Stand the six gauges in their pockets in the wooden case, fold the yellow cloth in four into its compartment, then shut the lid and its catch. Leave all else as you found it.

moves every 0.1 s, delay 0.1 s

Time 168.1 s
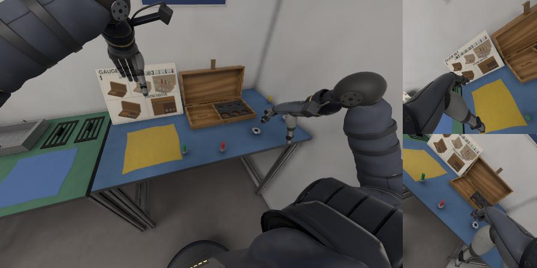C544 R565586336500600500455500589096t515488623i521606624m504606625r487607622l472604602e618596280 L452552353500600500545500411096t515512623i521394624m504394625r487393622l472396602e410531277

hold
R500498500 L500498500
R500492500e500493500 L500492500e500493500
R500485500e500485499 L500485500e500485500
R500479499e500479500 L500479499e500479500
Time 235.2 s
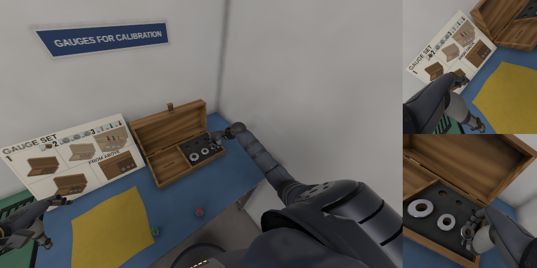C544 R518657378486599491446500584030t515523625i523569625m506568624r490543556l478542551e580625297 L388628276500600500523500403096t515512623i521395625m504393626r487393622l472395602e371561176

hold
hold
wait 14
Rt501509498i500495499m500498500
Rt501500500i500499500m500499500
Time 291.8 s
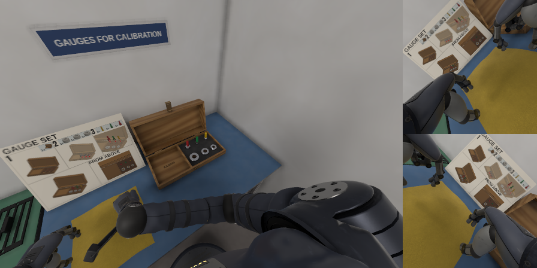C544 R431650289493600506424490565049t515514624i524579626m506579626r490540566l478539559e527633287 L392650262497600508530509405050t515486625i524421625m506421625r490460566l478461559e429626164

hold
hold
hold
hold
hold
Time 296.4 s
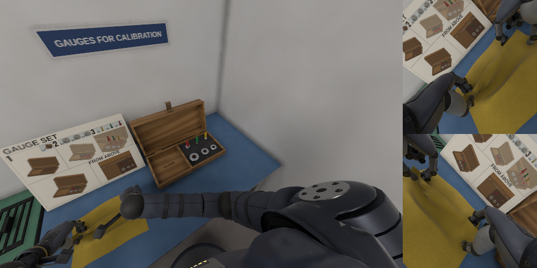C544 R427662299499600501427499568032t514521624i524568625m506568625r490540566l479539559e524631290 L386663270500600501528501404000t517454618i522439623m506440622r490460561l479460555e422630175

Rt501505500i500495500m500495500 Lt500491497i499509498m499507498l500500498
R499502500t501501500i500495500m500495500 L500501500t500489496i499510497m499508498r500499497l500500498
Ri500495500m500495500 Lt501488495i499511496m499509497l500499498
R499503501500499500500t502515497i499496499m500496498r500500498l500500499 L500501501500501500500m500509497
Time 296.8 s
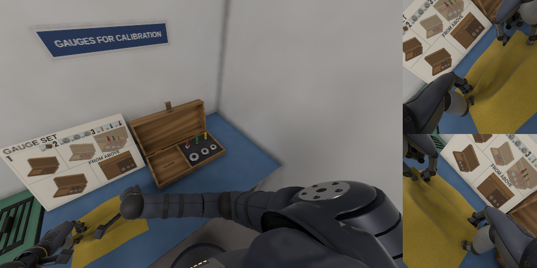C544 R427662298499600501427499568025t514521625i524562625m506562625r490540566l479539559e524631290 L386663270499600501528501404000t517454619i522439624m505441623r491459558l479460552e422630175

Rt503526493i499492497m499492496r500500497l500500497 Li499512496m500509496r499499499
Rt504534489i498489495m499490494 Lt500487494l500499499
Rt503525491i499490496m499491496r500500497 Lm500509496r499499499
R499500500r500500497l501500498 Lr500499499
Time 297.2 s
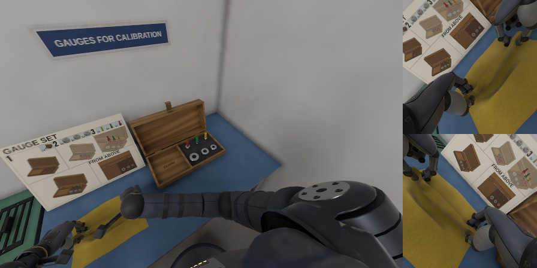C544 R427663299499600501426499567000t516543620i523556623m506555622r490540563l479540557e525631290 L387663270500600501527502404000t518454619i523440624m506442623r490458556l478458551e422630175

Rm500494498l501501498 Lr500498499
Rt501514494i498491497m500493497r500500497l500501498 L500500500t500486494
R499499500500499500500t501515494i498490497m500492497r500500497l500500498 L500499500500501500500
R499496499500498500500i498489497l500500498 L501497501500502500500i498512496
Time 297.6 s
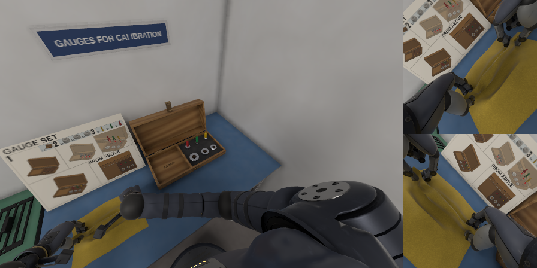C544 R427662298499600501426499567000t517543620i523556624m506554622r490540560l479540554e524631290 L387662270500600501526502404000t518454620i523439625m506442624r490457556l478458551e422629175

R499492499500496500500t501516493m500492497r500501497l500501498 L501493501500504500500i498513496m500510496
R500489500500495500500t501517493i498488496m500491497l500501498 L501489501500505500500t500486494
R500488500500494500500i498488495m500490496 L501487500500506500500i499514495
R499489499500495500500t501518492i497487495r500501499l500501499 L501489500500505500500t500484493m499511495
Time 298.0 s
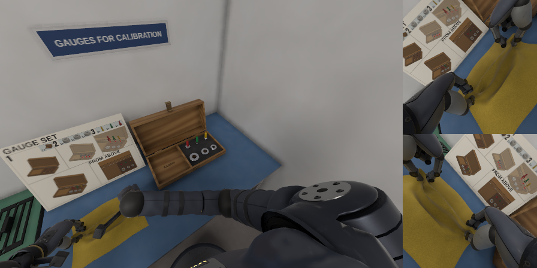C544 R427659298499600501422499563000t517543621i524555625m506553623r490541557l479541552e525631291 L387659271499600501521502402000t518454620i523440625m507442624r490457556l478458551e420628174

R499493500t501519491m499490495 L501494501i498514495
R499497500500499500500m498489495r499502499 L500497501500501500500
R500499500t501520491i498486495 L500499500
hold
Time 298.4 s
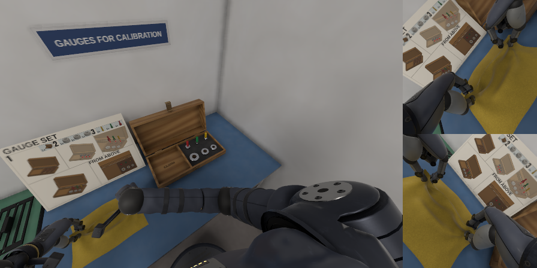C544 R426656298499600501420499560000t517542622i523555625m506552624r490542556l478542551e524630292 L387656271499600501517502401000t518454621i523440625m506442624r490457556l478458551e417627174

Li498515494
Rt501521490i497486494m499489494
hold
R501493504 L501492504
R501479510500499500500t501522490 L501479512499500500500
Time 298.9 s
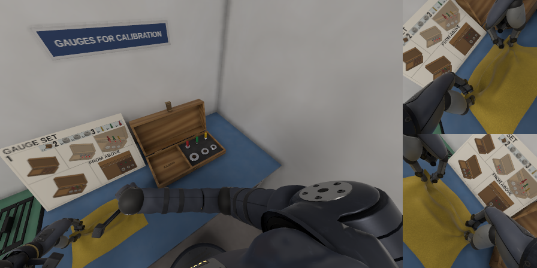C544 R426655299499600501420499560000t518542622i525555625m506551624r490542556l478542551e524630293 L387655271500600501517502402000t518454621i523440625m506442624r490457556l478458551e416627175

R501467517e493489518 L501467521499499500500
R501461522499499499500 L501460527
R499462529499499499500 L498461532499499500500
R495468533i495485494 L495468535
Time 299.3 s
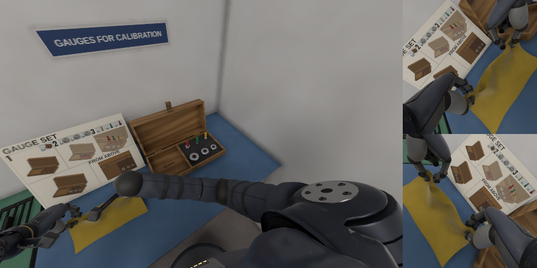C544 R427642306500600500419500559000t518543622i525555625m506551624r490542556l478542551e522626299 L388642280499600501518501402000t518454621i523440625m506442624r490457556l478458550e409627184

R492476537 L492476538
R491481540 L490480540e485495548
R490483541e492479520 L489483541
R489484542e494473526 L489484541
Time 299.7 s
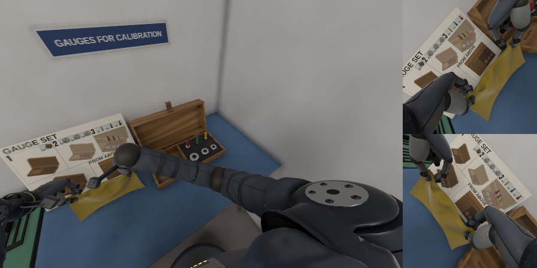C544 R423632322500600500419500558000t517543622i523555626m506550624r490542556l478542551e517618307 L384632297500600500518500402000t518454621i523440625m506442624r490457556l478458550e399625204

R494492531e499479521 L494491530501499500500
R502505512 L502505511
R510516493 L509517493501499500500
R514522482500501500500 L512522482
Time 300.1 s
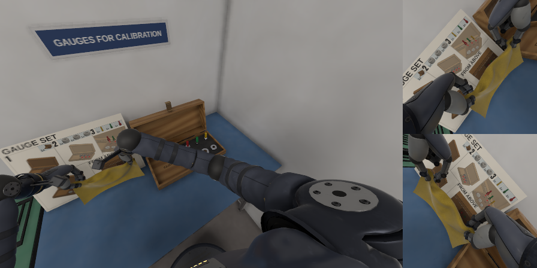C544 R423632331500600500419500558000t517543622i523555626m506550624r490542556l478542551e518613313 L383632305500600500520500402000t518454621i523440625m506442624r490457556l478458550e399624214

R515524478501502501500 L514524477501499500500
R515525477 L514525476501498500500
R516524477501502501500 L514524476501498501500
R516523476501502501500 L515522476502498501500
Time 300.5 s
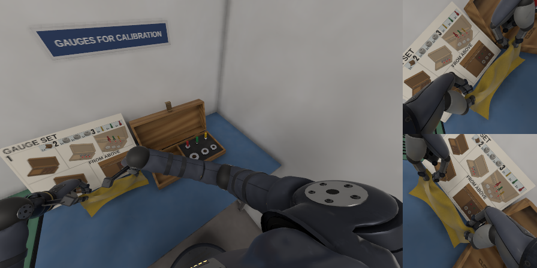C544 R429642322499600501420498561000t517543622i523555626m506550624r490542556l478542551e526621308 L389643296499600501522502402000t518454621i523440625m506442624r490457556l478458550e405629200

R517522475501502502500 L516522475502498500500
R517521475501502502500 L515522474502498500500
R517521475501502502500 L515521474502498501500
R517521475502502502500 L515521474503498501500
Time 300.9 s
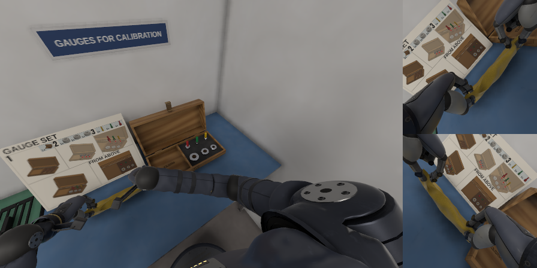C544 R435651313496600503422495563000t517543622i523555626m506550624r490542556l478542551e532627303 L394651286499600504524505403000t518454621i523440625m506442624r490457556l478458550e412630189

R517519476502502502500e521511487 L516519475503498501500
R516515477502501502500 L515515476503499501500
R515511479502501502500 L513511478503499501500e526495471
R514509480502501502500 L512508478503499500500
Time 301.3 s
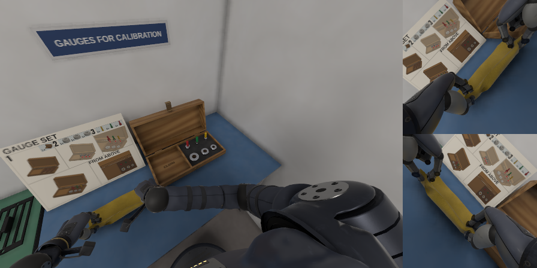C544 R442658303493600506424491564000t517543622i523555626m506550624r490542556l478542551e541632297 L401658276497600509526509404000t518454621i523440625m506442624r490457556l478458550e423629174

R514507480502501503500 L512507478503499501500
R515506480502501503500e518509479 L513506479503499501500
R512504483502501502500t501519491i498487494m499492495 L511505483503499501500t500487494i499513495m499510495r500500501l500500501
R507503490t499506497i500496497m500501499r500499502l500500502 L506502490t498499499i500506498m500502498r500501502
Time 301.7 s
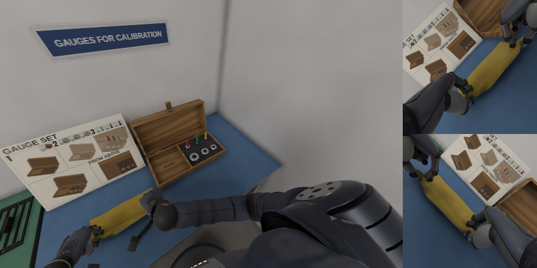C544 R448661294489599509425485565000t517543622i523555626m506550624r490542556l478542551e550636288 L406661267496599514528515405000t518454621i523440625m506442624r490457556l478458551e435624160

R503501496t498490501i500507499m500512501r500498505l501497505 L503501495t497513503i500497499m500494500r500502505l501503505
R502501497t497485502i500511500m501515502r500498509l501497508 L501501497t497518504i500494500m500491501r500503508l501503508
R502500496500500500500t497482503i500511501m500515502l501498506 L502500497t497519504i500492501m500491502r500502507
R503500495t499490502i500506501m500507501 L503499496t499510502i500495501m500496501
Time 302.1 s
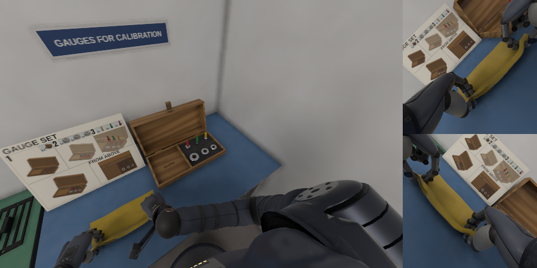C544 R450661291489599510426485565020t515530624i524565625m506565625r490540564l479539558e551636286 L407661264495599514528515405020t515470624i524435625m506435625r490460564l479461558e437623158

R504500495t500497501m500502500r500500502l500500501 L504500495t500503500i500499500r500500502
R504500495m500499500 L504501494l500500501
R502497496 L503497496r500500501
R501491498 L501491498
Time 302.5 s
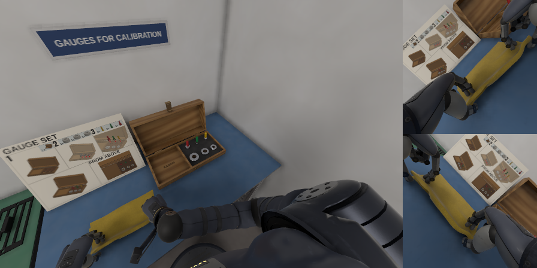C544 R451661290489599510426485565024t515527625i524567626m506567625r490540566l479539559e552637285 L409661262495599515528515405024t515473624i524434625m506434625r490460566l479461560e438622156

R500484500 L500485499
R500479500 L500479500
R500480500 L500479500
R500486500 L500486500
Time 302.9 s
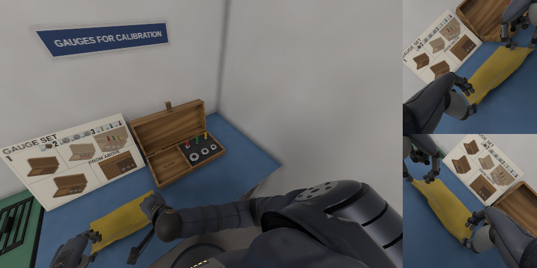C544 R451653289489599510426485565024t515527625i524567626m506566625r490540566l479539559e550637286 L409653262495599515528515405024t515473624i524434625m506434625r490460566l479461560e436621156

R499492500 L500493500
hold
hold
hold
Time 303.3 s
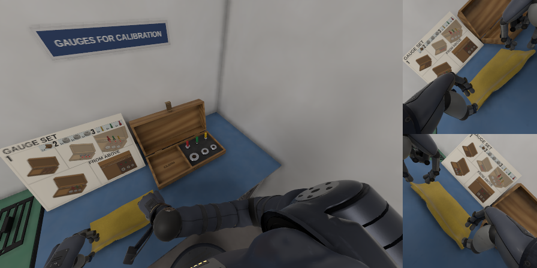C544 R451651289489599510426485565024t515527625i524567626m506566625r490540566l479539559e549636286 L409651262495599514528515405024t515473624i524434625m506434625r490460566l479461560e435621156

R495500502499496500500t500493500i500507500m500508500 L503500502499504501500t500509500i500491500m500491500
R490501504499490500500t500487500i500513500m500513500e497494516 L506500504498509502500t500513500i500487500m500487500
R485501507499486499500 L508501506498513503500
R482501508498484499500 L510501507498515503500
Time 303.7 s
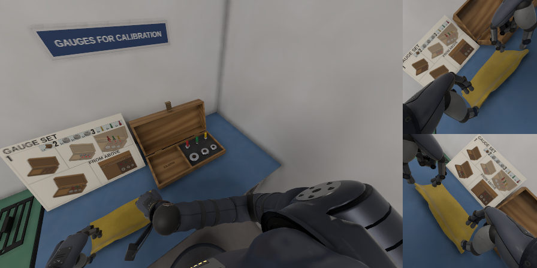C544 R447651291488599508418486556045t515517625i524578626m506577625r490540566l479539559e547634291 L411651264494599513517514402046t515483624i524423625m506422626r490460566l479461560e429620156

R480501508497483500500 L512501508497517503500
R481501507497482500500 L512500508497518504500
R481501507497482500500 L512500507497518504500
R481501508497482499500 L512501507497517503500
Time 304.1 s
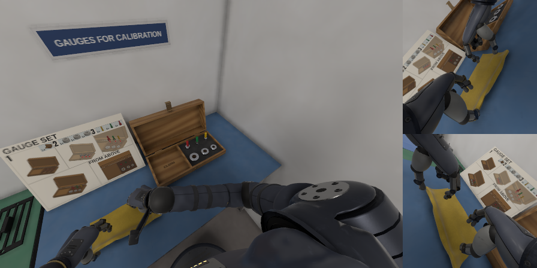C544 R439652294488599501406489533050t515514625i524580626m506579625r490540566l479539559e543630301 L416651267492599510491510401050t515486624i524421625m506421626r490460566l479461560e417618160

R480500508497482499500 L512501508498517503500
R480500508497482500500 L511501508498517504500
R480501507497482500500 L511500507497517504500e479498517
R480501507498482500500 L512500507497518503500e480499519
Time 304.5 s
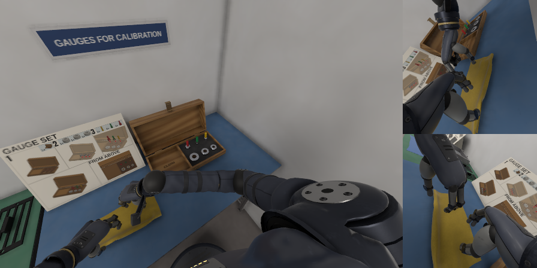C544 R430652296491599494401491507050t515514625i524580626m506579625r490540566l479539559e537623309 L421652270488599509466504406050t515486624i524421625m506421626r490460566l479461560e407617166

R480500507498482500500 L512500507497518503500
R480501508497482500500 L512501507497517504500
R480501507497483500500 L512501507497517504500
R482501507498484500500 L512501508498517503500
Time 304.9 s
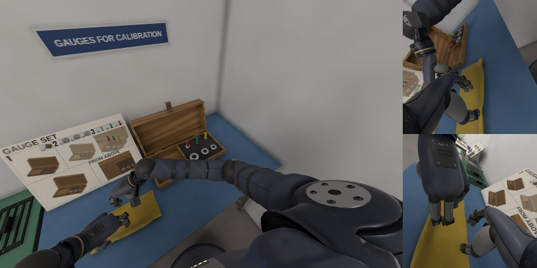C544 R422653299494599488402491481050t515514625i524580626m506579625r490540566l479539559e527615315 L426652273485598508442497418050t515486624i524421625m506421626r490460566l479461560e399617175

R485500505498486500500 L511500507498517503500
R489499504498489500500 L511500506497516503500
R494500502 L509500505498512502500
R498502501 L507500504499509501500
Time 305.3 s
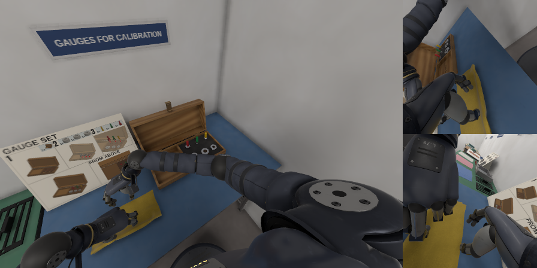C544 R417653301496599485406491466050t515514625i524580626m506579625r490540566l479539559e519612315 L430653276482598508426492433050t515486624i524421625m506421626r490460566l479461560e395618184

R501503499 L504502502499505501500
R501502499 L501503501
hold
L500501500
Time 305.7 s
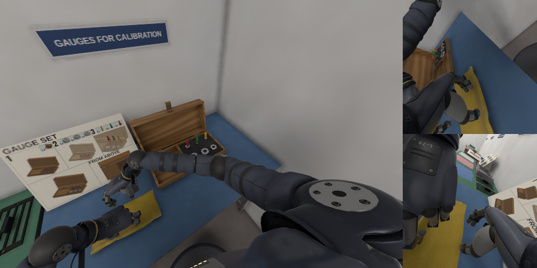C544 R417653301496599485406491467050t515514625i524580626m506579625r490540566l479539559e519612315 L431653276481598508423491437050t515486624i524421625m506421626r490460566l479461560e395618186

hold
hold
R499504500502498501500 L501502500498498498500
R498509499504497501500 L502506500496496496500
R498515499503498501500 L501513500496497497500
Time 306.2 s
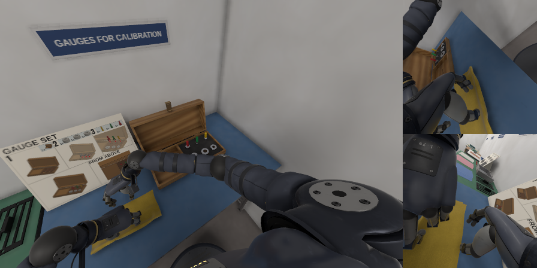C544 R416654301495599486407491465050t515514625i524580626m506579625r490540566l479539559e519612315 L431654276482598507424491436050t515486624i524421625m506421626r490460566l479461560e395618186

R499517500 L500517499
R500513500 L500515499
R501508500 L500510500
R500506499 L500507500
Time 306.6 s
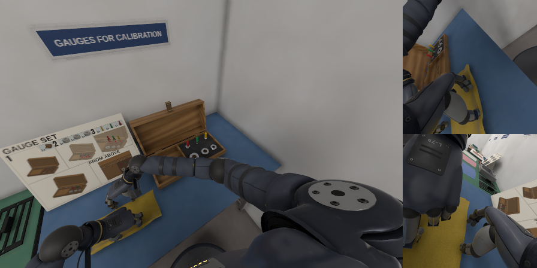C544 R416660301495599489407491464050t515514625i524580626m506579625r490540566l479539559e519614313 L431660276485599503425491434050t515486624i524421625m506421626r490460566l479461560e397620186

R500505500 L500505500
R501506500 L500504500
hold
Rt501501500 Li501498501
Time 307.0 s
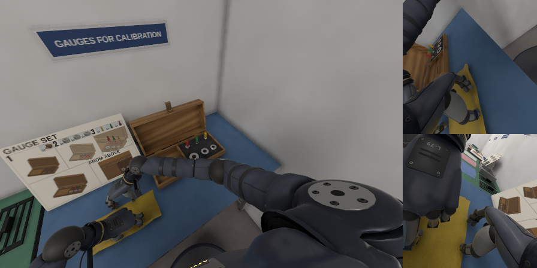C544 R415661301495599489407491464050t514514625i524580626m506579625r490540566l479539559e518614313 L431661277485599504425491434049t515486624i523423625m506421625r490460566l479461560e397620186

L499504499i501497501
R499505499 L498504498i501496501
R493503496t501500500 L492503495
R487502492e489496497 L486502491
R483502489t502504500e486492499 L482503489i501498500e494489487
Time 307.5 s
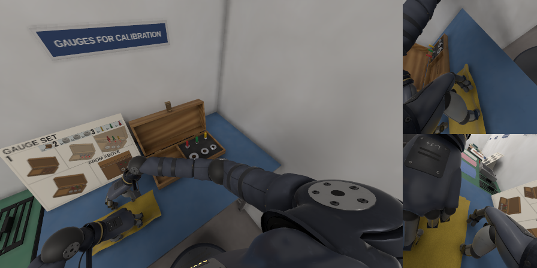C544 R414661300495599489407492464055t514509624i524580626m506579625r490540566l479539559e515613312 L429661275486599504425492434051t515486624i524418626m506421626r490460566l479461560e395618183

R482502488t502507500e485490500 L481503489i500503500e494489487
R484502490t502509499e486490501 L481503490t500496500i499502500m500502500e493489489
R485502491t502510499e487489501 L483503491t500490499i499506500m500505499r500500498l500499498
R487502492t502509499e488491500 L485503492499500501500t501484498i499510500m500508498r500500497l501500497
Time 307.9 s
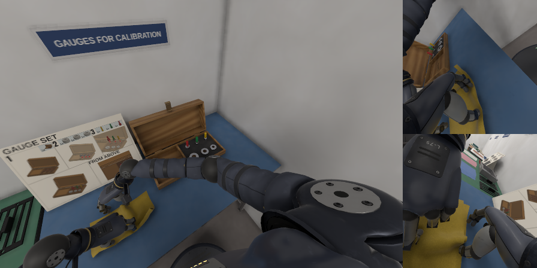C544 R408661297495599489407492463054t515510624i524580626m506579625r490540566l479539559e510609312 L424661272486599504425492434053t515485624i525413626m506421626r490460566l479461560e393614180

R489501493t501509500e490493499 L487502492t501485497i499512499m500507498l501500497
R493498496e494494501 L492500494t500493499m500504499r500500497l501499497
R499496497501500500500e499493506 L496498498500500500500t500499500m500502500r500500497l501499497
R513498489502501497500t499501500e507488515 L503499504503499496500t499503501m500501501
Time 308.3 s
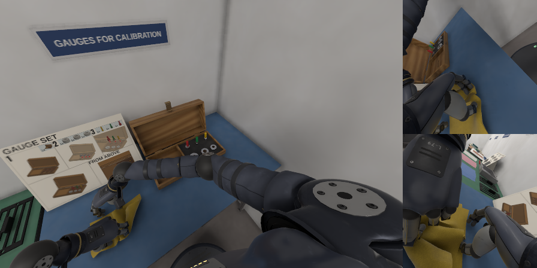C544 R404661294495599489407491464046t516518624i524580626m506579625r490540566l479539559e506606313 L420661269486599504425492434029t516469622i523421625m506429623r490460563l479461556e392610176

R526502482502502494500i500497500m500497500e512490517 L509503508506498493500t500503501r500500498l500500498
R522504486502501494500t499502500 L508504506505498495500t500505501i500501501m500499501r500499500l500501500
R509503494t499501501i500497500m500497500 L503503502t500506502i501501501m500498501r500500503l500500503
Rt500504499i500497499m500498499 Lt499507501i501502501m500496501r500500504
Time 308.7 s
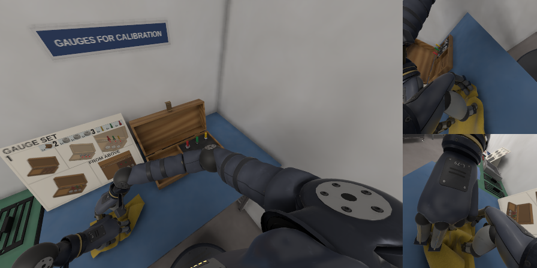C544 R412661289502600492406499465042t515520624i524577626m506577625r490540566l479539559e509602318 L422662272493599510426501432031t516473623i523425625m506430625r490460560l479460554e393612175

Rt501515497i499491498m500492498r500501498l500500498 L499502500500501500500t499503501i501503500m500499501r500500505l500500505
R499501500t502526493i499486497m500487496r500500497l501500497 Lt500497500i500501500m500501500l500501503
Rt502525493i499487498m500487497 Lt501489498i499504499m500505499r499500500l500500501
R500500500t502518494i499489498m500490497r500500497l501501497 Lt502480495i499509498m500508497r500500497l500500497
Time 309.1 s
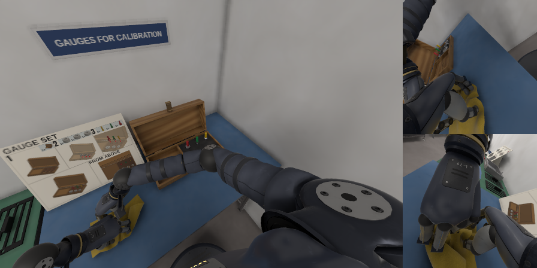C544 R412662288502600492406499465021t516533622i523569624m506569623r490541564l479539558e510602318 L422662272493599510426502433035t515477624i524425625m506429625r490460565l479461559e394612175

Rt501510497i499492499m500492499r500500497 Lt502473491i499514497m500512496l501500497
R500500500500499500500i500493498l500500498 Li499513497m500511496r500500497l501500497
Rt500507498i500492498m499494499r500500497l500500498 L500501500500501500500t501487495i499510498m500508498r500500497l501499498
Rt500509497i500491498m499493498l500500498 Lt501491497i499508499m499507499l500500498
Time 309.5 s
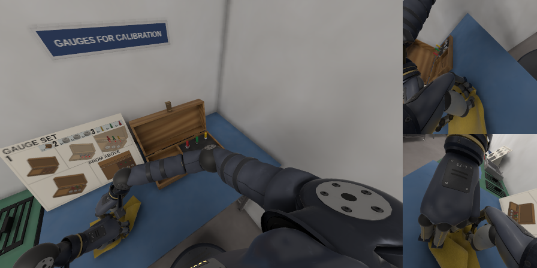C544 R412662288502600492407499464000t517546619i522561623m506560622r490540561l479540555e510602317 L422662272493599510426501433001t516454618i523436623m506440622r490460562l479461556e394612175

Rt500510496i499491498m500493498r500501497l500501498 Lr500500497l500500498
Rt501512495i498490497m500492498l500501498 Lt501488496i499509498m499508498l500500498
R500501500t501513495i498489497r500501498 Lt502487495i499510498m500509497r500499497l500499498
Rm499492497r500501498l500501499 Lt502486494i499510497m500510496l500499498
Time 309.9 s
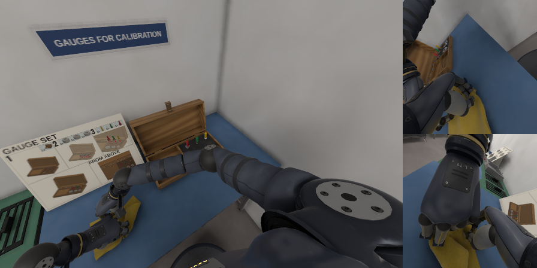C544 R412662288502600492407499464000t517546620i523560624m506557623r490541558l478541552e510602318 L422662272493599510425502434000t516454620i523438624m505441623r490460559l479460553e393612175

R500501500500499500500t501514494i499488496m500492496 Li499511497m500511496
Rt501515493i498487495m500491496r500501499 Lt502485493i499511496r499499499l500499499
Rm500491496r500502499 L499502500499501500500l500499499
Lt502484493i499512496m499511495r500499499
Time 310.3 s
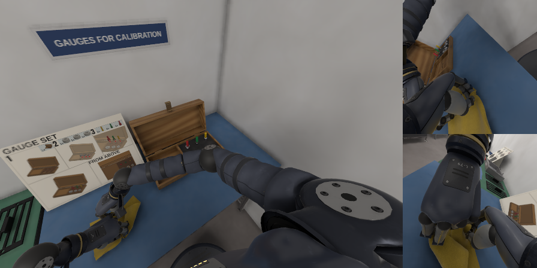C544 R412662288502600492407499463000t517546620i523560625m506557623r490542556l478541551e509602317 L422662272493599510425502434000t516455620i523438625m506442624r490459557l478459552e393612176

Lr500498499
R500499500t501516493 L499501499
R500498500 L499499499m500512495
R500494500 L500495499
